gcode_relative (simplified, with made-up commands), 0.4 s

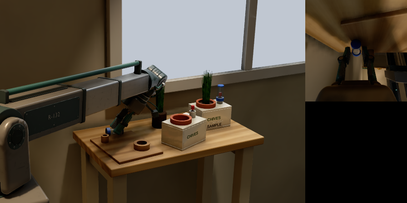R 588 501 39, -59 15 -79, -15 -99 -8, 33. Camera -118 -1067 723, 45 83 -32, 88 -47 2

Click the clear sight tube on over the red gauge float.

G91 G1 X-1.0 Y0.3 Z-1.6 A0.0 B0.0 C0.0 S15.0
